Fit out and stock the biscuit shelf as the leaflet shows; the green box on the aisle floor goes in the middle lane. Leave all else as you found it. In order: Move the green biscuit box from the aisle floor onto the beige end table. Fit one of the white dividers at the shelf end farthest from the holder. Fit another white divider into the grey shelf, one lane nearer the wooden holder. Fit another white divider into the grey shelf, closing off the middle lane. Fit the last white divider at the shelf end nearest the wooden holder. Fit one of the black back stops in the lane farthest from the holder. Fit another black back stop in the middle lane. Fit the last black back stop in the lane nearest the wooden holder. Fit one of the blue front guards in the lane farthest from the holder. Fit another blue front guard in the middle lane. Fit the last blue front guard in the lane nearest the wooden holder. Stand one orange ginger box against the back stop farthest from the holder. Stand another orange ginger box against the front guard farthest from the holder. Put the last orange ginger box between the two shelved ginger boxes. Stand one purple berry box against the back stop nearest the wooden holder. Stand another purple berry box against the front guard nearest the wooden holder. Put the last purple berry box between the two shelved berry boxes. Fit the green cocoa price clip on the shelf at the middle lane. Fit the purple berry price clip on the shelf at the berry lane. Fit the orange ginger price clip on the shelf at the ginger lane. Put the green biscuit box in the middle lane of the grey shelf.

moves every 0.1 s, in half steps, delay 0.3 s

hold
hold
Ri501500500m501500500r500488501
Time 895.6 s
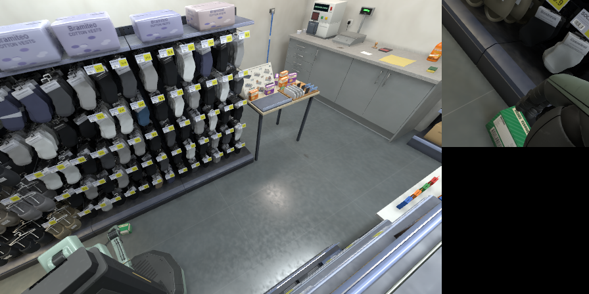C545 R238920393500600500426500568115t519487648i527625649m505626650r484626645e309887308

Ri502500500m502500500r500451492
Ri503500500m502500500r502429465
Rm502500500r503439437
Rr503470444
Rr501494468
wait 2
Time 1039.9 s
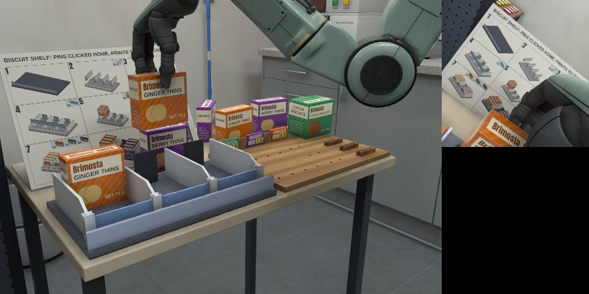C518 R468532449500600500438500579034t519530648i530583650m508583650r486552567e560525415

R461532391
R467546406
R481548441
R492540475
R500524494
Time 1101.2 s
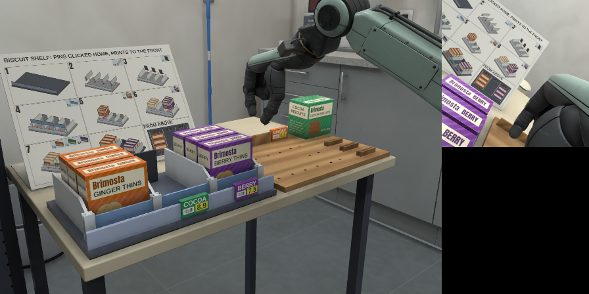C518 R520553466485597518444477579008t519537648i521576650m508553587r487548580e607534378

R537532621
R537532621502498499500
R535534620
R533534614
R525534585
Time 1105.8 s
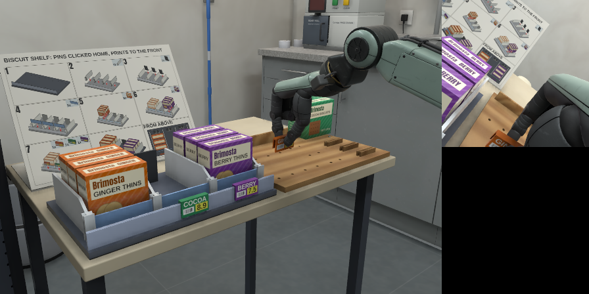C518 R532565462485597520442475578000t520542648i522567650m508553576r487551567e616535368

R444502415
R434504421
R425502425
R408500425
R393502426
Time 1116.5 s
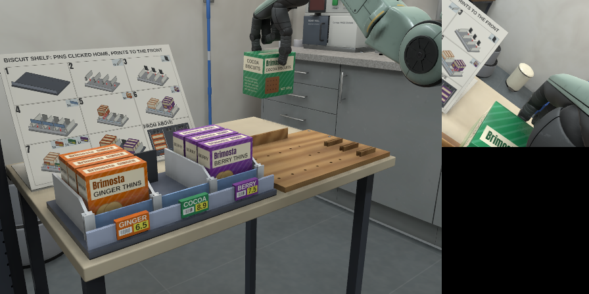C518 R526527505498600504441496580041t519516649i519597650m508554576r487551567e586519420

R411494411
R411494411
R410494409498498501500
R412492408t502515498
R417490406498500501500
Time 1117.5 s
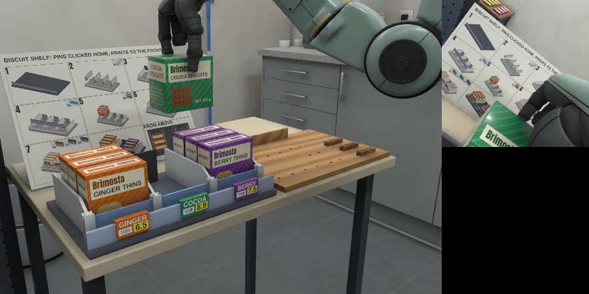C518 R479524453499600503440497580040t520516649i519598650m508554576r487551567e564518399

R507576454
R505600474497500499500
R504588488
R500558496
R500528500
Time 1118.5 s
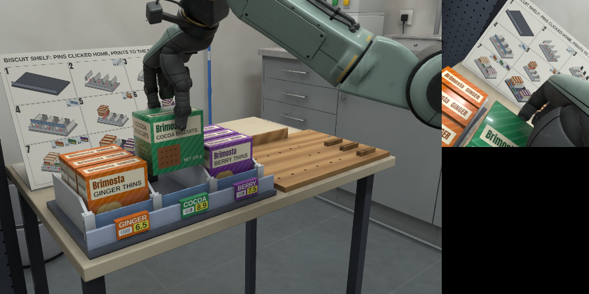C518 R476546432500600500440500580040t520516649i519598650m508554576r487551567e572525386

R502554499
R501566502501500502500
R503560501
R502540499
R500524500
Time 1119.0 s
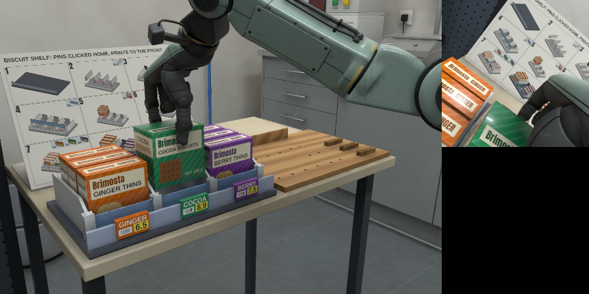C518 R477554432500600501439500579041t519516649i520597650m508554576r487551567e574526385

R500518500t501511499i501489499
Rt500504500i500496500
R500498500t500499500i500501500
hold
Rt500499500
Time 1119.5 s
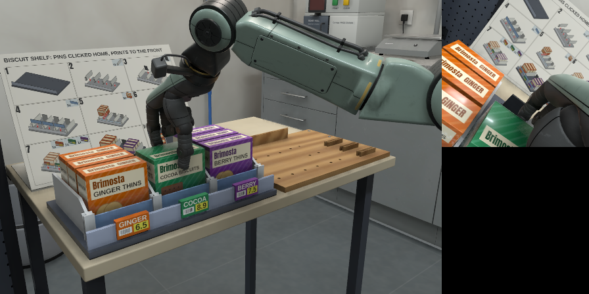C518 R477564432500600501439499580041t519516649i520598650m508554576r487551567e578528384

Ri500501500
Rt500498500i500502500
Rt500493500i500507500m500499504r500499504
R500490500t500490500i500509500m500499508r500497507
R500476500t500493500i500506500m500498509r500497508
R511452500500496500500t500498500i500501500m500500507r500498507
R530430501499488498500t500498500i500502500m500500506r500500506
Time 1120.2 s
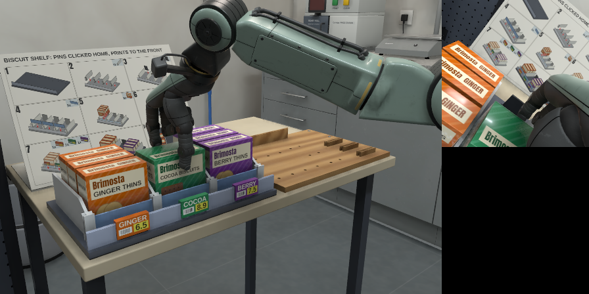C518 R477563432500600501439499580050t519509649i520604650m508553578r487551569e578528384

R559424502499478498500t500494500i500505500
R588434504499468498500t501491500i500509500
R605450505497460499500t500489500i500510500
R614462504497456499500t500491499i500508499
R614468504499456498500
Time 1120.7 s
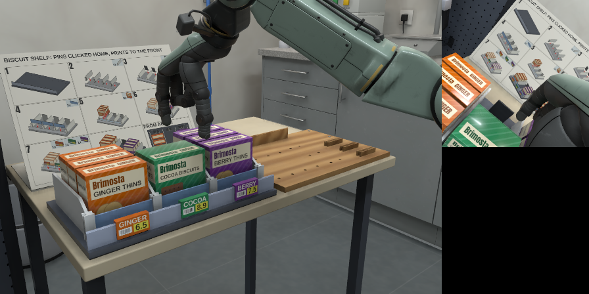C518 R486547432500600501430499572062t519501649i520612650m508552589r487548579e580529385

R609470504499458498500t500499500
R592476504499464498500
R564484503499476496500
R535494501497486497500
R512498502
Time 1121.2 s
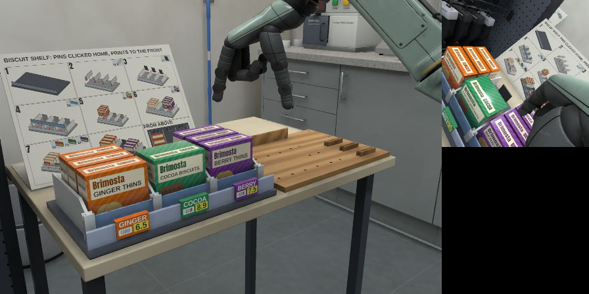C518 R515537433499600501408499539077t519491648i520621649m508552589r487548579e597533384

hold
hold
hold
hold
hold
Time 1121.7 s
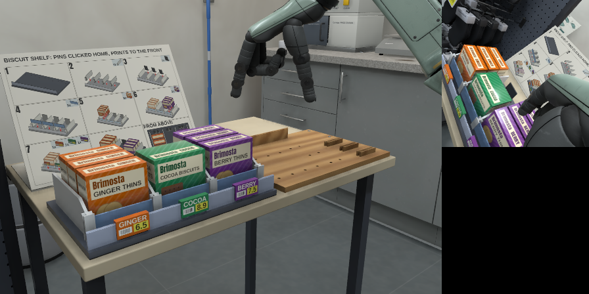C518 R522535434500600500405500531077t519491649i520621649m508552589r487548579e600533384

hold
hold
hold
hold
hold
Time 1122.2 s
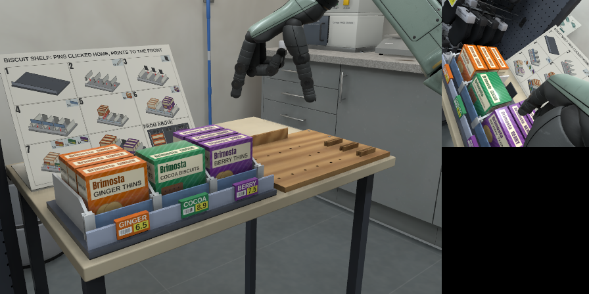C518 R522535434500600500405500531077t519491649i520621649m508552589r487548579e600533384

hold
hold
hold
hold
hold
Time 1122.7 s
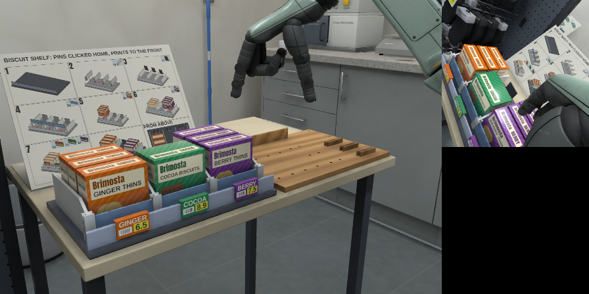C518 R522535434500600500405500531077t519491649i520621649m508552589r487548579e600533384

done
